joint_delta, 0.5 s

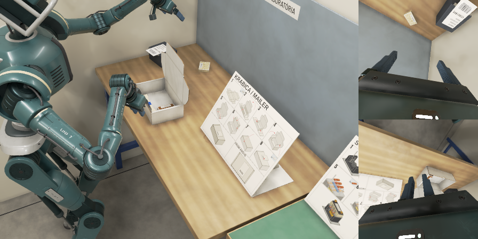R joints 59 36 -64 125 62 -86 24, 398 -46 199, 25 35 -90, -82 58 0, 21. L joints 56 49 -22 89 27 -99 44, 578 492 340, 51 43 -74, -65 76 -1, 104. Torso joints 428. Base. Camera 433 -1198 1136, 8 76 -65, 100 -10 1

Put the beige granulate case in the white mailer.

L499500500501500500500500 B495575385
